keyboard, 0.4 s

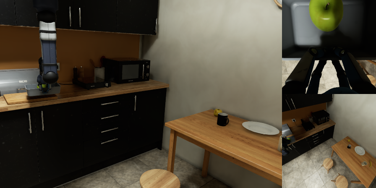R -711 423 1591, -18 93 32, 95 25 -20, 4, tips 0 -10 146, 10 0 147, -1 10 146, -10 2 146. Base. Camera 1431, 1 25 97, 100 -5 0

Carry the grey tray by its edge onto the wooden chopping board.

> a75 f3 w26 q7 x4
